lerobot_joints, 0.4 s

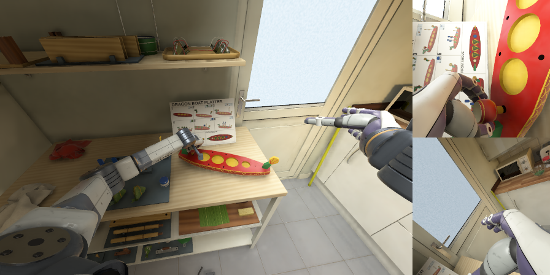R joints 90 48 -69 137 -149 91 -27, 540 -111 488, 71 62 -33, 67 -75 1, 96, tips 15 -12 123, 21 106 124, 4 106 125, -13 107 122, -28 104 102. L joints 44 43 -48 82 26 -58 4, 680 365 95, 16 47 -87, -94 35 1, 36, tips 15 -20 124, 24 -71 126, 6 -70 126, -10 -43 56, -22 -42 51. Torso joints 808. Base. Head 24 38. Camera 129 35 672, 72 32 -62, 40 -91 0
{"right_j1.pos": 89.6, "right_j2.pos": 48.3, "right_j3.pos": -68.7, "right_j4.pos": 136.5, "right_j5.pos": -149.4, "right_j6.pos": 91.0, "right_j7.pos": -27.3, "right_grip.pos": 100, "right_thumb_x.pos": 14.9, "right_thumb_y.pos": -12.0, "right_thumb_z.pos": 123.1, "right_index_x.pos": 21.1, "right_index_y.pos": 105.6, "right_index_z.pos": 124.2, "right_middle_x.pos": 3.9, "right_middle_y.pos": 106.3, "right_middle_z.pos": 125.3, "right_ring_x.pos": -12.5, "right_ring_y.pos": 106.7, "right_ring_z.pos": 121.6, "right_little_x.pos": -28.1, "right_little_y.pos": 104.4, "right_little_z.pos": 102.2, "left_j1.pos": 44.4, "left_j2.pos": 43.2, "left_j3.pos": -47.8, "left_j4.pos": 82.0, "left_j5.pos": 25.6, "left_j6.pos": -58.2, "left_j7.pos": 4.4, "left_grip.pos": 37, "left_thumb_x.pos": 14.8, "left_thumb_y.pos": -20.0, "left_thumb_z.pos": 124.3, "left_index_x.pos": 23.8, "left_index_y.pos": -71.3, "left_index_z.pos": 125.6, "left_middle_x.pos": 5.9, "left_middle_y.pos": -70.0, "left_middle_z.pos": 125.5, "left_ring_x.pos": -10.4, "left_ring_y.pos": -42.9, "left_ring_z.pos": 55.7, "left_little_x.pos": -21.8, "left_little_y.pos": -41.9, "left_little_z.pos": 50.6, "t1.pos": 808.0, "forward.pos": 0.0, "left.pos": 0.0, "turn_left.pos": 0.0, "pan.pos": 23.9, "tilt.pos": 38.0}

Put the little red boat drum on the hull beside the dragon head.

{"right_j1.pos": 89.6, "right_j2.pos": 48.4, "right_j3.pos": -68.7, "right_j4.pos": 136.5, "right_j5.pos": -149.4, "right_j6.pos": 91.0, "right_j7.pos": -27.3, "right_grip.pos": 100, "right_thumb_x.pos": 14.9, "right_thumb_y.pos": -12.0, "right_thumb_z.pos": 123.1, "right_index_x.pos": 21.1, "right_index_y.pos": 105.6, "right_index_z.pos": 124.3, "right_middle_x.pos": 3.9, "right_middle_y.pos": 106.3, "right_middle_z.pos": 125.3, "right_ring_x.pos": -12.6, "right_ring_y.pos": 106.7, "right_ring_z.pos": 121.6, "right_little_x.pos": -28.1, "right_little_y.pos": 104.3, "right_little_z.pos": 102.2, "left_j1.pos": 43.7, "left_j2.pos": 42.4, "left_j3.pos": -48.1, "left_j4.pos": 80.0, "left_j5.pos": 25.8, "left_j6.pos": -56.5, "left_j7.pos": 3.9, "left_grip.pos": 22, "left_thumb_x.pos": 15.5, "left_thumb_y.pos": -31.9, "left_thumb_z.pos": 122.3, "left_index_x.pos": 22.9, "left_index_y.pos": -64.4, "left_index_z.pos": 124.4, "left_middle_x.pos": 5.9, "left_middle_y.pos": -65.3, "left_middle_z.pos": 124.2, "left_ring_x.pos": -10.6, "left_ring_y.pos": -43.2, "left_ring_z.pos": 55.6, "left_little_x.pos": -21.4, "left_little_y.pos": -41.8, "left_little_z.pos": 50.5, "t1.pos": 808.0, "forward.pos": 0.0, "left.pos": 0.0, "turn_left.pos": 0.0, "pan.pos": 23.8, "tilt.pos": 38.0}
